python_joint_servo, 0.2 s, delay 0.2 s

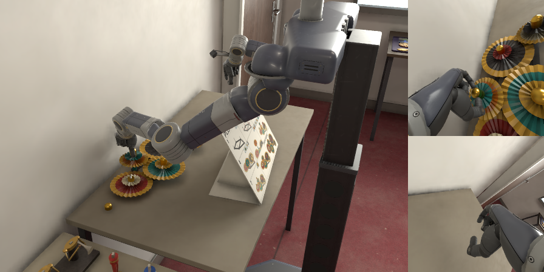R joints 86 59 -85 101 26 -86 67, 438 -479 1001, -1 1 -100, 53 -85 -1, 22, tips 17 21 106, 17 73 107, 7 43 74, -10 40 66, -21 39 60. L joints 17 58 -74 45 77 -46 -36, 632 52 881, 0 0 -100, -61 79 0, 15, tips 19 -26 106, 17 -67 108, 6 -45 62, -10 -41 56, -22 -41 51. Torso joints 683. Base. Camera -148 1166 1735, 34 -79 -50, -92 -40 0
right.servo_j([1.498, 1.031, -1.481, 1.768, 0.462, -1.504, 1.173])
right.gripper.move(0.022)
right.move_thumb(0.017, 0.021, 0.106)
right.move_index(0.017, 0.073, 0.107)
right.move_middle(0.007, 0.043, 0.074)
right.move_ring(-0.010, 0.040, 0.066)
right.move_little(-0.021, 0.039, 0.060)
left.servo_j([0.292, 1.016, -1.285, 0.783, 1.351, -0.801, -0.622])
left.gripper.move(0.015)
left.move_thumb(0.019, -0.026, 0.106)
left.move_index(0.017, -0.067, 0.108)
left.move_middle(0.006, -0.045, 0.062)
left.move_ring(-0.010, -0.041, 0.056)
left.move_little(-0.022, -0.041, 0.051)
torso.move(0.683)
base.move(0.000, 0.000, 0.000)

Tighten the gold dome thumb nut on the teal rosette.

right.servo_j([1.497, 1.032, -1.479, 1.769, 0.463, -1.506, 1.172])
right.move_middle(0.007, 0.044, 0.073)
left.servo_j([0.334, 0.985, -1.414, 1.008, 0.744, -0.776, 0.414])
left.gripper.move(0.019)
left.move_thumb(0.018, -0.023, 0.106)
left.move_index(0.016, -0.071, 0.108)
left.move_middle(0.007, -0.044, 0.068)
left.move_ring(-0.010, -0.041, 0.060)
left.move_little(-0.022, -0.040, 0.055)
torso.move(0.682)
